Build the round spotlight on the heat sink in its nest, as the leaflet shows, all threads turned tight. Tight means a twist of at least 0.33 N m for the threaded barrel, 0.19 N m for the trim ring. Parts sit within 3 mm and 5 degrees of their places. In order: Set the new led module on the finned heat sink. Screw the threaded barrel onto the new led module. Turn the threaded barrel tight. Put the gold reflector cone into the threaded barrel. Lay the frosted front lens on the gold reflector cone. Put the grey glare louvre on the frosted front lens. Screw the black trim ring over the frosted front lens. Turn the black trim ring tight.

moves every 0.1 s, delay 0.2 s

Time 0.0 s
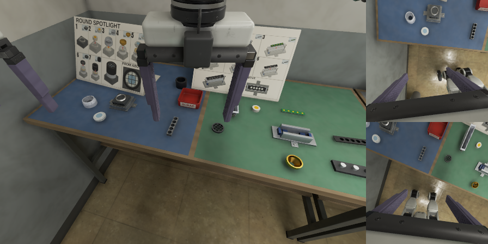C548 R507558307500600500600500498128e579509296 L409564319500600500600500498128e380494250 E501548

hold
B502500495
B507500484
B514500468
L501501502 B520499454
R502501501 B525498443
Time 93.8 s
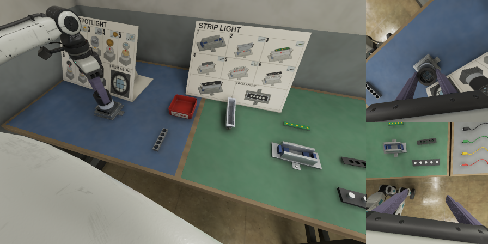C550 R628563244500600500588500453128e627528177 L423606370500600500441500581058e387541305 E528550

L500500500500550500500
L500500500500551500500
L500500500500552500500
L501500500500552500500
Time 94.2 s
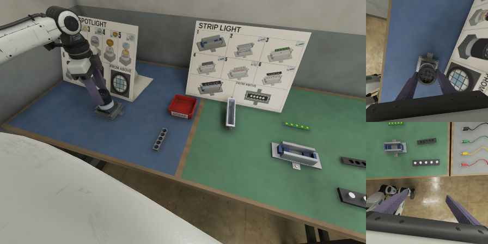C550 R628563244500600500588500453128e627528177 L423606370500600500512500599058e387541305 E528550

L500500500500551500500
L500500500500551500500
L500500500500551500500
L500500500500551500500
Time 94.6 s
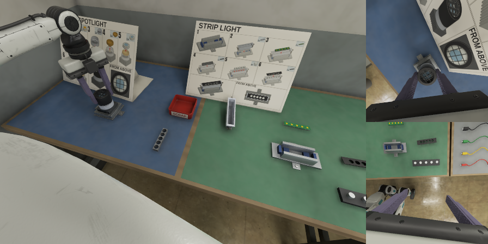C550 R628563244500600500588500453128e627528177 L423606371500600500579500561058e387542305 E528550

L500500500500551500500
L500500500500552500500
L500500500500552500500
L500500500500551500500e499495500
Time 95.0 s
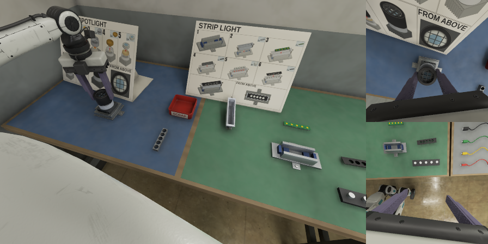C550 R628563244500600500588500453128e627528177 L423606371500600500597500476058e387542305 E528550

L500500500500551500500
L500500500500551500500
L500500500500551500500
L500500500500551500500
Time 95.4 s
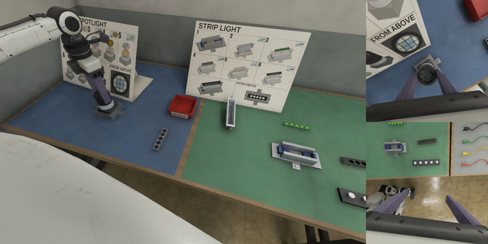C550 R628563244500600500588500453128e627528177 L423606371500600500559500420058e387541305 E528550

L500500500500551500500
L500500500500552500500
L500500500500552500500
L500500500500551500500
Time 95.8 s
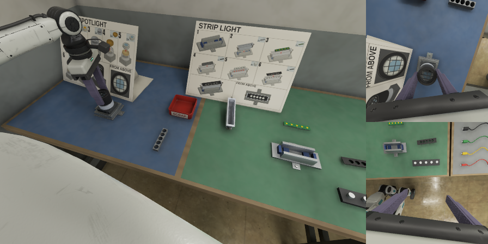C550 R628563244500600500588500453128e627528177 L424606370500600500474500403058e387541305 E528550

L500500500500551500500
L500500500500551500500
L500500500500551500500
L500500500500551500500
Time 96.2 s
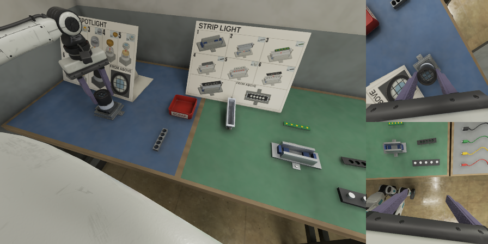C550 R628563244500600500588500453128e627528177 L423606370500600500419500442058e387541305 E528550

L500500500500552500500
L500500500500550500500
L500500500500540500500
L500500500500529500500
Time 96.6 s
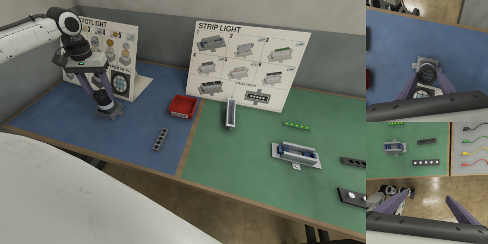C550 R628563244500600500588500453128e627528176 L423606370500600500401500516058e387541305 E528550

L500500500500515500500
hold
L500500500500501500500
hold
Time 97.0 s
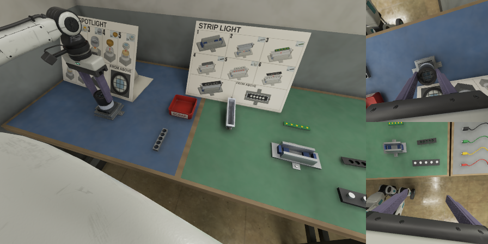C550 R628563244500600500588500453128e627528177 L423606370500600500409500542058e387541305 E528550

hold
L500500500500500500513
hold
hold
hold
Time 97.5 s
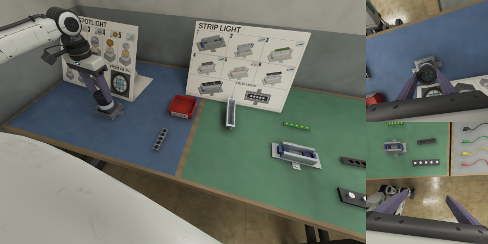C550 R628563244500600500588500453128e627528177 L423606370500600500410500543063e387541305 E528550

L500500500500498500500
L500500500500489500500
L500500500500477500500
L500500500500464500500
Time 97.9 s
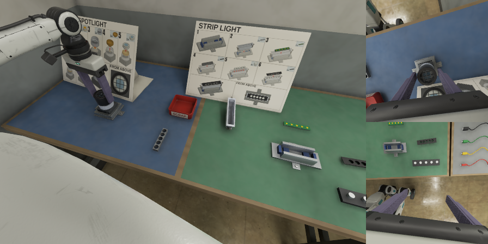C550 R628563244500600500588500453128e627528177 L423606370500600500407500536071e387541305 E528550

L500500500500454500500
L500500500500450500500e500497501
L500500500500449500500
L500500501500448500500
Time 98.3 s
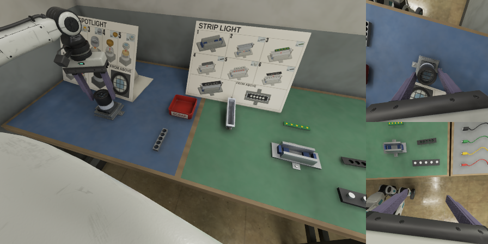C550 R628563244500600500588500453128e627528176 L423606370500600500404500471071e387541305 E528550

L500501500500449500500
L500500500500449500500
L500499500500449500500
L500500500500449500500
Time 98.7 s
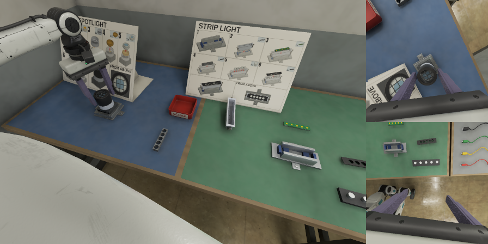C550 R628563244500600500588500453128e627528176 L423606370500600500453500412071e387541305 E528550

L500501500500449500500
L500500500500449500500
L500499500500449500500
L500500500500448500500
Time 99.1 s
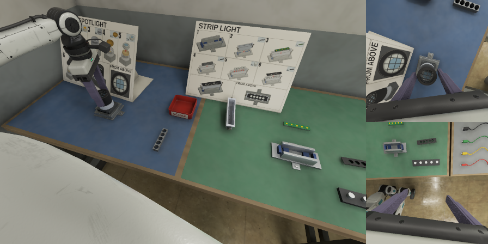C550 R628563244500600500588500453128e627528176 L423606371500600500530501405071e387542305 E528550

L500501500500448499500
L500500500500449499500
L500499500500449500500e500497501
L500500500499449500500
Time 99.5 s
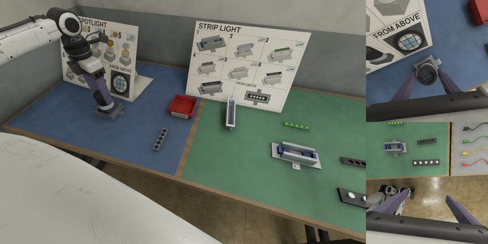C550 R628563244500600500588500453128e627528176 L423606371500600501589500455071e387542305 E528550

L500500500500449500500
L500500499500449500500
L500500500500449499500
L500500500500449499500
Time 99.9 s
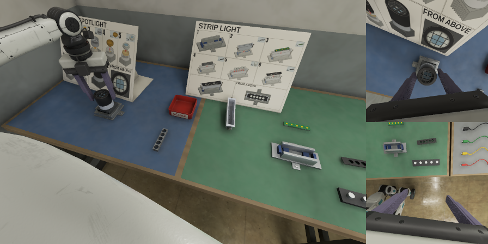C550 R628563244500600500588500453128e627528176 L423606370500600500595500532071e387541305 E528550

L500500500500449500500
L500500500500449500500
L501500500500449500500
L500500500500449500500
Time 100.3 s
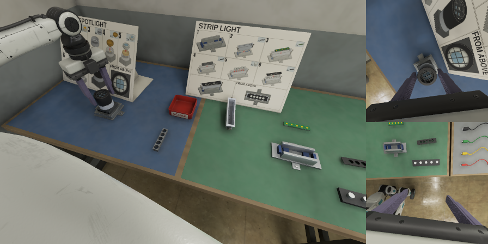C550 R628563244500600500588500453128e627528176 L423606371500600500544500590071e387542305 E528550

L500500500500449500500
L500500500500448500500
L500500500500450500500e499496500
L500500500500460500500
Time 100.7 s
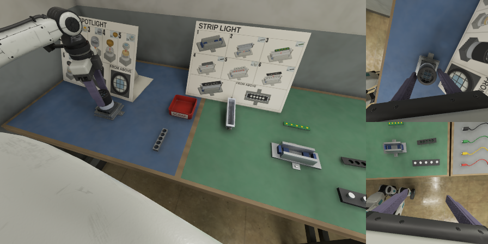C550 R628563244500600500588500453128e627528176 L424606370500600500466500594071e387542305 E528550

R500500500 L500499500500472499500
L500501500500485500500
hold
L500500500500500500500
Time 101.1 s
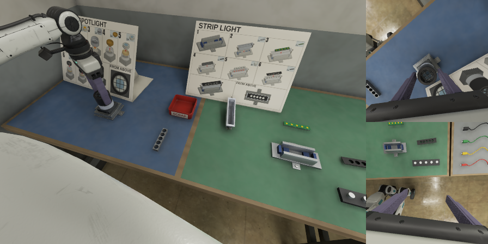C550 R628563244500600500588500453128e627528177 L423606371500600500428500570071e387541305 E528550

L500500499500500500477
hold
L500500500
hold
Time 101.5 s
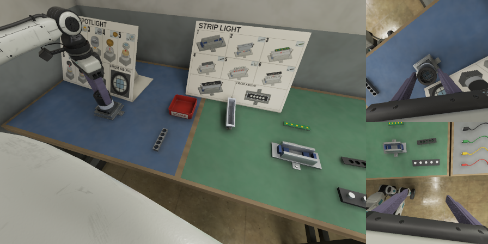C550 R628563244500600500588500453128e627528177 L423606370500600500428500569071e387541305 E528550

hold
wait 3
L500500500500511500500
L500500500500524500500
L500500500500537500500
